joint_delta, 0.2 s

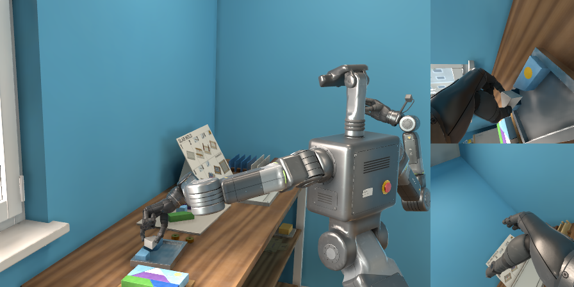R joints -1 43 75 135 -85 63 -106, 282 -399 461, 63 77 8, 73 -62 29, 96, tips 15 -12 123, 21 106 124, 4 106 125, -13 107 122, -28 104 102. L joints 56 76 -68 109 29 -99 57, 379 548 69, -38 50 -78, -79 -61 0, 19, tips 15 -23 124, 15 -69 125, 7 -45 63, -10 -42 56, -22 -42 51. Torso joints 298. Base. Camera -971 1384 736, 76 -62 -21, -63 -78 2

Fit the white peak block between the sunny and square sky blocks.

L494491497490495502508485t501485497i502514497m500500500r500500500l501501501 B500500500
